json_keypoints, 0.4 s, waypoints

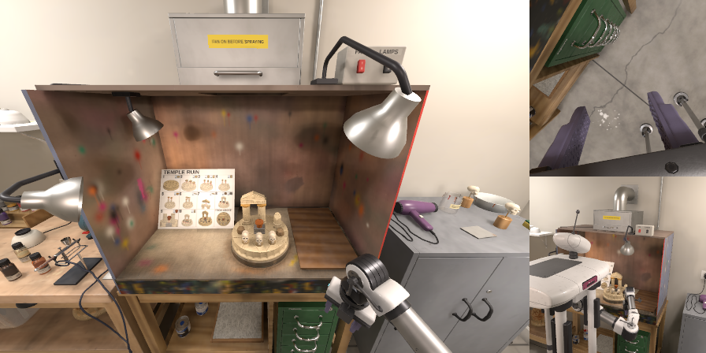R 571 -216 886, 15 3 -99, -61 -78 -12, 62. Base. Head 0 23. Camera 263 0 1455, 92 0 -39, 0 -100 0
{"arm": {"points": [553.4, -220.0, 1004.8, 596.3, -184.2, 891.1, 546.2, -248.0, 881.4]}, "base": [0.0, 0.0, 0.000], "head": [0.001, 0.401]}

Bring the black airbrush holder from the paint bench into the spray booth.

{"arm": {"points": [532.5, -207.2, 983.0, 565.8, -177.8, 864.3, 529.9, -251.3, 864.2]}, "base": [0.2, 0.1, 0.000]}
